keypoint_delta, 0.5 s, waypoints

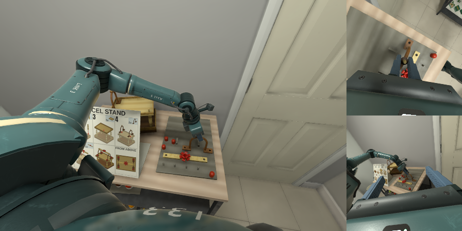R 370 210 43, -49 7 87, 87 12 48, 110. L 122 469 402, 36 93 4, 11 0 -99, 18. Base. Head 34 40. Camera 1411, 0 65 76, 100 0 0

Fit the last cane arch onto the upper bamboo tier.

R500500500 L476445504500500528499500492 B500500500 E499500
